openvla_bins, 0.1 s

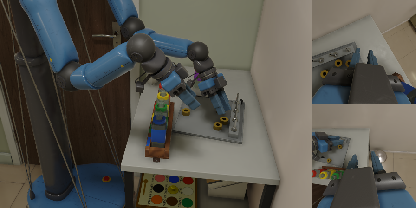R 105 -12 977, 65 59 48, 12 54 -83, 42. L 242 19 1202, 42 90 6, -70 37 -61, 26. Base. Camera 807, 2 -84 -54

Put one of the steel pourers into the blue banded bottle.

128 128 128 128 128 128 114 141 130 139 126 127 124 70 128 128 128
